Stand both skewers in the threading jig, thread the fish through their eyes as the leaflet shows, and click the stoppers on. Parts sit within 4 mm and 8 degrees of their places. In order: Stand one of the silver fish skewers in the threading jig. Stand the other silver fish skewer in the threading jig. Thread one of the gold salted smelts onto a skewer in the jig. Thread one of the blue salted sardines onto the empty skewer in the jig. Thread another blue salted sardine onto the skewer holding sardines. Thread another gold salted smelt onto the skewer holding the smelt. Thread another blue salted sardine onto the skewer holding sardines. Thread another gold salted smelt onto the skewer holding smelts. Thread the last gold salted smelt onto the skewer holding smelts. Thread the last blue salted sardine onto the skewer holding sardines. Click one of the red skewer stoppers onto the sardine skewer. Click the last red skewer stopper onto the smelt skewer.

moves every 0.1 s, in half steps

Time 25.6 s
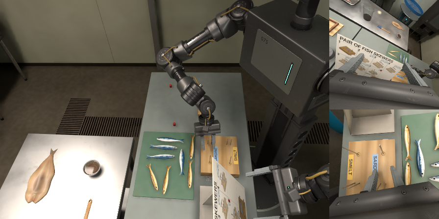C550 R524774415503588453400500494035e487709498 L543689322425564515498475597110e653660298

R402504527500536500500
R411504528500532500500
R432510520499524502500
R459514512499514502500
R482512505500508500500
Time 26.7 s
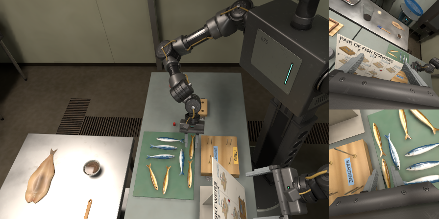C550 R507778420493588453401500515035e486709510 L543689323425564515498475597110e652660298

R499556497
R498548499
R500532500
R502516501
R500504500
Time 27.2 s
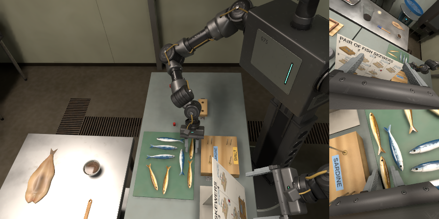C550 R507788419493588453401500514035e490715511 L543689323425564515498475597110e652660298

hold
hold
R500498500500500500495
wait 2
R500500500
hold
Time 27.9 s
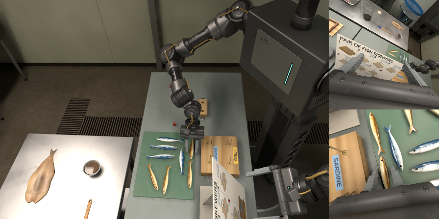C550 R507788419493588453401500514030e490715512 L543689323425564515498475597110e652660298

hold
R500500500500500500495
hold
R500500500500500500495
hold
